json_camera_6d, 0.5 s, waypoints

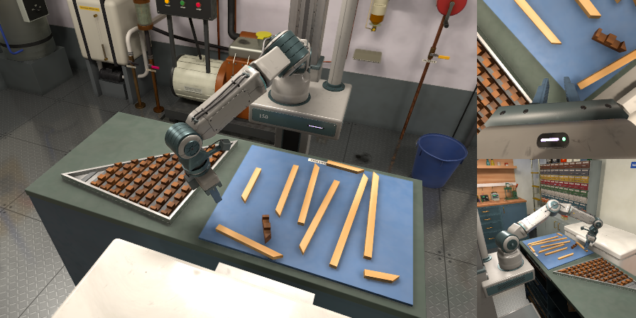R -69 98 998, 27 63 73, 53 54 -65, 30. Base. Camera 791, 0 -77 -63
{"arm": {"position": [-0.069, 0.098, 0.998], "rotation": [0.804, -0.563, 0.191, 0.531, 0.538, -0.655], "gripper": 0.030}, "base": [0.000, 0.000, 0.000]}

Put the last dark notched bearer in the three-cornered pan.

{"arm": {"position": [0.024, 0.127, 0.965], "rotation": [0.339, -0.826, 0.450, 0.933, 0.234, -0.274], "gripper": 0.030}, "base": [0.000, 0.000, 0.000]}
